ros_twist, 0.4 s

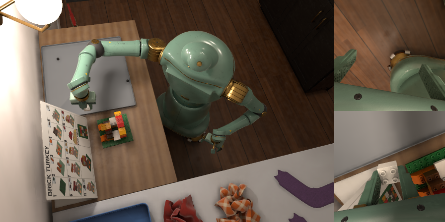R 601 -376 906, 0 0 -100, -55 84 0, 30. L 286 292 494, 1 0 -100, -1 -100 0, 110. Base. Camera 962 141 2122, -41 -12 -90, -48 87 11

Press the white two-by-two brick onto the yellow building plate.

right_twist: {linear: {x: 0.046, y: 0.233, z: 0.047}, angular: {x: 0.01, y: 0.00, z: 0.37}}
right_gripper: {position: 0.000}
left_twist: {linear: {x: 0.000, y: 0.000, z: 0.000}, angular: {x: 0.00, y: 0.00, z: 0.00}}
left_gripper: {position: 0.110}
cmd_vel: {linear: {x: 0.000, y: 0.000}, angular: {z: 0.000}}
